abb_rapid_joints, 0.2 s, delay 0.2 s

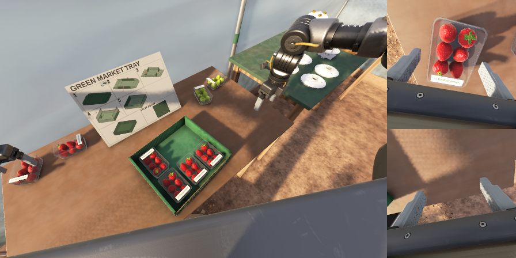R joints 104 46 -119 89 -72 10 -74, 548 -411 162, 0 0 -100, 42 -91 0, 91. L joints 92 63 -122 67 -62 12 -76, 479 632 65, 0 1 -100, 12 -99 -1, 98. Torso joints 825. Base. Camera 121 -12 660, 57 -10 -82, -18 -98 0
T_ROB_R: MoveAbsJ [103.9,46.3,-118.9,88.7,-71.5,10.1,-73.5], vmax, fine, tool0;
T_ROB_R: g_MoveTo 90.9;
T_ROB_L: MoveAbsJ [91.7,62.6,-122.0,66.5,-62.1,12.0,-76.4], vmax, fine, tool0;
T_ROB_L: g_MoveTo 97.9;
Set_torso [824.8];
Set_base [0.0,0.0,0.0];

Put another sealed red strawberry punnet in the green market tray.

T_ROB_R: MoveAbsJ [103.9,46.4,-118.8,88.7,-71.5,10.1,-73.5], vmax, fine, tool0;
T_ROB_L: MoveAbsJ [87.1,61.3,-121.7,64.1,-58.3,12.5,-75.8], vmax, fine, tool0;
T_ROB_L: g_MoveTo 75.9;
Set_base [-0.1,0.0,0.0];
